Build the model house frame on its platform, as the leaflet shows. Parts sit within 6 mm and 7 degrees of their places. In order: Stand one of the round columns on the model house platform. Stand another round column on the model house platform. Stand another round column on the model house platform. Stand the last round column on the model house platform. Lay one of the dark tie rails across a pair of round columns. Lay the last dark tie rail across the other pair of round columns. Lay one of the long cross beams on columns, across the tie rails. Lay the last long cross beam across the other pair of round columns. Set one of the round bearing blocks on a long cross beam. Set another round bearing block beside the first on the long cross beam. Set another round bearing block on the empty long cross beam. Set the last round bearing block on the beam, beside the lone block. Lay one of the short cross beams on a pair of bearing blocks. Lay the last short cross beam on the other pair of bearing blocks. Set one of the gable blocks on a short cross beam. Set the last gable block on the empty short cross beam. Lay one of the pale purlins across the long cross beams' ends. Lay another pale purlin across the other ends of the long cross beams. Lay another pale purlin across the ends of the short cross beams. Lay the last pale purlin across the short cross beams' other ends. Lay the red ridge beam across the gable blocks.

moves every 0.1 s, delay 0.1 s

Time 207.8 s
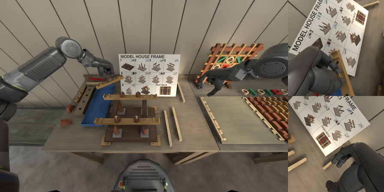C549 R573580330500600499458500591038t515520625i524574625m506573626r490540566l479539559e635545251 L451585359500600500422500437001t518465624i519442626m506455563r490457556l478458551e384557286 E500545

L522476481500519500500e508490509
L524479478500519500500
L526483476500519500500
L529485474500520500500
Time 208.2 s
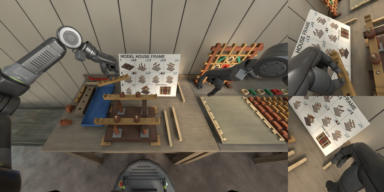C549 R573580330500600499458500591038t515520625i524574625m506573626r490540566l479539559e635545251 L460576351500600500409500459001t518465624i519442626m506455563r490457556l478458551e387553289 E500545

L531487473499520500500
L534488470499520500500
L534490470500519500500
L533492471500516499500
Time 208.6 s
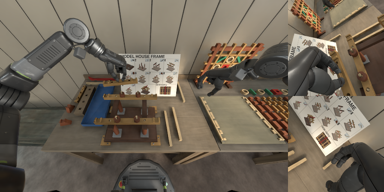C549 R573580330500600500458500591038t515520625i524574625m506573626r490540566l479539559e635545251 L473572341499600500401499485001t518465624i519442626m506455563r490457556l478458551e393552294 E500545

L526498477500512499500e511498508
R499499499 L516505485
L506508493500503500500
hold
